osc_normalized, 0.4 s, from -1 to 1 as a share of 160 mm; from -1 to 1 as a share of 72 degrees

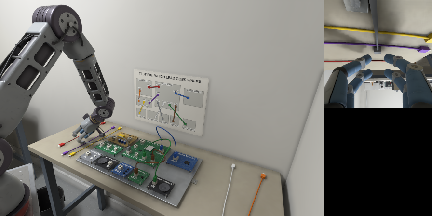R 617 343 44, -37 57 -73, -85 -53 2, 25, tips 18 -21 146, 18 21 147, -18 21 147, -18 -21 147. Base. Camera 435 -581 531, 57 74 -35, 80 -60 3

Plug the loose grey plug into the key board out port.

[-0.002, -0.001, -0.106, 0.000, 0.000, 0.000, 0.60, 0.000, 0.000, 0.000, 0.000, 0.000, 0.000, 0.000, 0.000, 0.000, 0.000, 0.000, 0.000, 0.000, 0.000, 0.000]
